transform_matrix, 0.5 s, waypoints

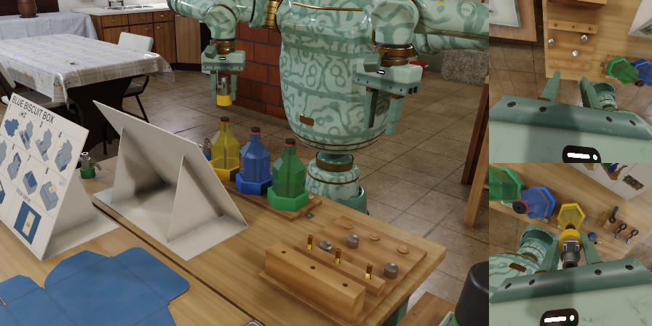R 398 -89 256, 0 1 -100, 70 -72 -1, 40. L 391 410 307, 1 -1 -100, 0 -100 1, 39. Base. Camera 1096 867 590, -57 -71 -42, -78 63 1
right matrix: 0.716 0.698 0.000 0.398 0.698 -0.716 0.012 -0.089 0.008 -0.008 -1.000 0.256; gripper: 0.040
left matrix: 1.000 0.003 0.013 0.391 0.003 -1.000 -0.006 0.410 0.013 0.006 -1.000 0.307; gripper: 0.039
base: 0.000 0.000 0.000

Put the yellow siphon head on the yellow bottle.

right matrix: 0.716 0.698 -0.001 0.398 0.698 -0.716 0.003 -0.087 0.001 -0.003 -1.000 0.226; gripper: 0.030
left matrix: 1.000 0.004 0.011 0.391 0.005 -1.000 -0.005 0.410 0.011 0.005 -1.000 0.307
